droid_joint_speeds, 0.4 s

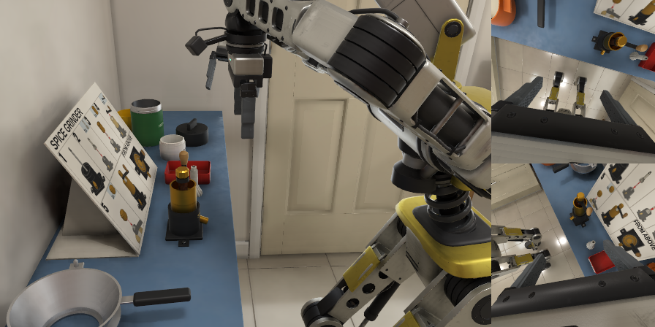R joints 79 81 -50 109 -61 88 -40, 391 -294 284, 23 53 -81, 95 -28 9, 110. L joints 125 18 -96 87 -57 97 -110, 402 32 321, 0 0 -100, 0 -100 0, 110. Torso joints 342. Base. Camera 492 768 589, -12 -89 -43, -99 12 2

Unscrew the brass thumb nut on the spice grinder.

[0.72, -0.40, -0.91, 0.03, -0.05, 0.00, 0.55, 0.00, 0.01, 0.00, -0.01, 0.00, 0.01, 0.00, 0.00, 0.00, -0.001, 0.000, 0.000, 0.000]
